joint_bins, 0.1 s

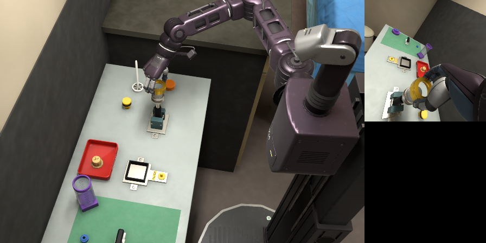R joints 85 79 -96 105 106 -47 -33, 451 -288 217, 0 0 -100, 63 77 0, 46, tips 13 9 105, 21 68 105, 5 67 105, -8 35 47, -19 35 42. Torso joints 763. Base. Camera 370 616 1294, -1 -58 -81, -100 -5 4

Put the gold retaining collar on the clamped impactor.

125 127 127 126 128 131 126 98 128 128 128 128 128 128 128 128 128 128 128 128 128 128 128 128 128 128 128
